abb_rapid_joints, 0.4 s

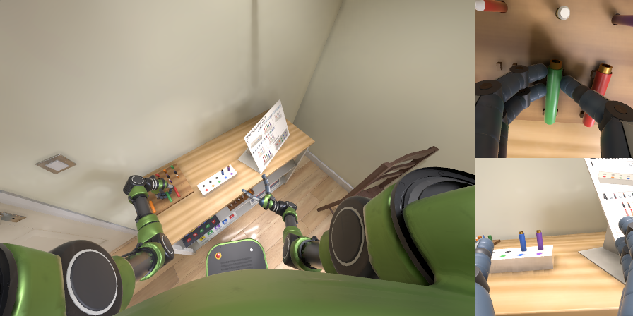R joints 27 -4 51 94 -102 -52, 444 -161 107, 85 45 26, 47 -88 0, 126, tips 0 -75 146, 12 74 147, -12 74 147. L joints 27 8 77 40 -86 87, 492 353 31, 0 0 -100, 46 -89 0, 12, tips 0 15 145, 12 -15 147, -12 -14 147. Torso joints 747. Base. Camera 101 -10 940, 54 -8 -84, -15 -99 0
T_ROB_R: MoveAbsJ [26.9,-4.5,51.0,94.5,-102.1,-52.2], vmax, fine, tool0;
T_ROB_R: g_MoveTo 126.1;
T_ROB_R: Set_thumb [0.0,-74.9,145.6];
T_ROB_R: Set_index [11.5,73.7,146.7];
T_ROB_R: Set_middle [-11.5,73.7,146.7];
T_ROB_L: MoveAbsJ [27.2,7.7,77.2,40.3,-85.9,87.0], vmax, fine, tool0;
T_ROB_L: g_MoveTo 12.3;
T_ROB_L: Set_thumb [0.0,14.6,145.4];
T_ROB_L: Set_index [11.5,-15.4,146.8];
T_ROB_L: Set_middle [-11.5,-14.2,146.9];
Set_torso [747.1];
Set_base [0.0,0.0,0.0];

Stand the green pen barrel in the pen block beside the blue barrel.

T_ROB_R: MoveAbsJ [26.8,-4.5,51.0,94.5,-102.1,-52.1], vmax, fine, tool0;
T_ROB_R: Set_thumb [0.0,-74.8,145.6];
T_ROB_R: Set_index [11.5,73.6,146.8];
T_ROB_R: Set_middle [-11.5,73.6,146.8];
T_ROB_L: MoveAbsJ [27.2,7.5,78.5,40.3,-86.7,87.8], vmax, fine, tool0;
T_ROB_L: g_MoveTo 0.0;
T_ROB_L: Set_thumb [0.0,-0.4,138.4];
T_ROB_L: Set_index [11.5,-2.4,141.8];
T_ROB_L: Set_middle [-11.5,-1.2,141.9];
Set_base [-0.1,-0.2,0.0];
